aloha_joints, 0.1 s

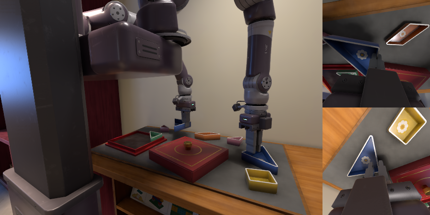R joints 37 55 36 90 3 -1 82, 315 -384 68, 0 0 -100, -85 53 0, 16. L joints -34 69 20 63 1 27 16, 450 -73 87, 0 -1 -100, -30 -96 1, 3. Torso joints 886. Base. Camera -289 -400 300, 83 53 -15, 54 -84 -4
[-0.588, 1.205, 0.343, 1.105, 0.017, 0.476, 0.272, 0.03, 0.651, 0.957, 0.622, 1.576, 0.046, -0.013, 1.430, 0.17, 0.886, 0.000, 0.000, 0.000]

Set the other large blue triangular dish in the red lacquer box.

[-0.579, 1.082, 0.423, 1.252, 0.011, 0.382, 0.391, 0.00, 0.651, 0.957, 0.622, 1.577, 0.047, -0.014, 1.430, 0.17, 0.886, 0.000, 0.000, 0.000]
